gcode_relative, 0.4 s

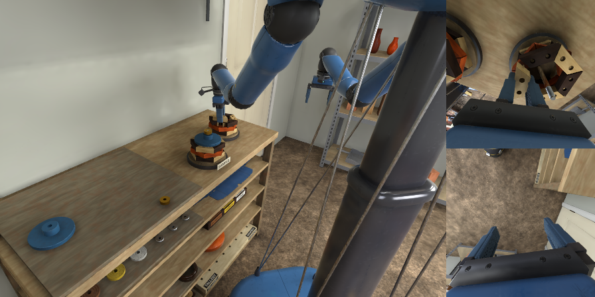R 636 -261 189, 0 0 -100, 46 89 0, 94. L 644 236 108, -3 -7 -100, 89 -45 0, 25. Base. Camera -510 489 613, 85 -20 -49, -20 -98 5

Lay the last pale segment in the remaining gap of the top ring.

T2 G91 G1 X0.2 Y-0.1 Z-14.4 A0.0 B0.0 C0.0 S0.4
